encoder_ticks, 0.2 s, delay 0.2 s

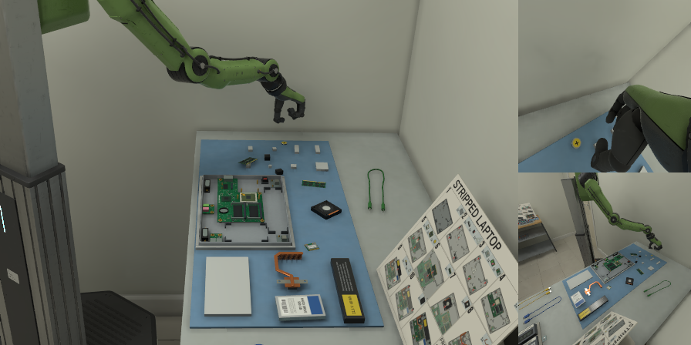R joints 31 15 48 -44 18, 634 -343 88, 0 -3 -100, 92 -38 1, 16, tips 18 25 107, 17 69 108, 6 43 74, -10 40 66. Torso joints 885. Base. Camera -979 -1325 978, 72 48 -49, 57 -82 4
2401,2216,2589,1550,2257,16,18,25,107,17,69,108,6,43,74,-10,40,66,885,0,0,2048

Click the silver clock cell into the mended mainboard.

2401,2216,2584,1554,2257,16,18,25,107,17,69,108,6,43,74,-10,40,66,851,0,0,2048
